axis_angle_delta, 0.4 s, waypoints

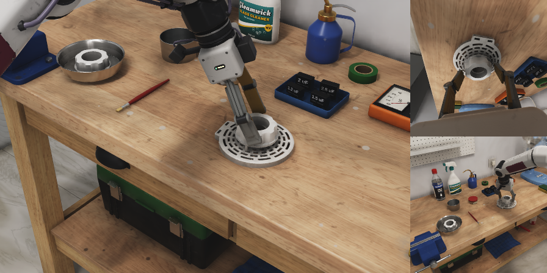R 737 -26 53, 20 -35 -92, 86 50 0, 85. Camera -15 -525 685, 62 51 -60, 63 -78 0

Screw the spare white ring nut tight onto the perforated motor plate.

position: -0.1 -0.2 0.0; rotation: 0.00 0.00 1.00 26.3
